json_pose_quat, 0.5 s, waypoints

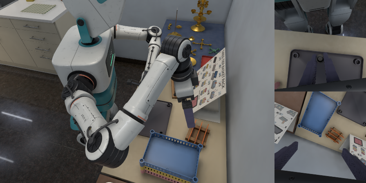R 456 -290 451, 26 1 -97, 0 100 1, 128. L 252 -16 99, -25 2 -97, 3 100 1, 19. Base. Camera 316 -692 969, -6 68 -73, 100 3 -5
{"right": {"position": [0.456, -0.290, 0.451], "rotation": [0.131, 0.000, 0.991, 0.004], "gripper": 0.128}, "left": {"position": [0.252, -0.016, 0.099], "rotation": [0.125, -0.015, -0.992, -0.007], "gripper": 0.019}, "base": [0.000, 0.000, 0.000]}

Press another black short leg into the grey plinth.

{"right": {"position": [0.456, -0.290, 0.452], "rotation": [0.131, 0.000, 0.991, 0.005]}, "left": {"position": [0.235, -0.110, 0.079], "rotation": [0.123, -0.007, -0.992, -0.001], "gripper": 0.000}}
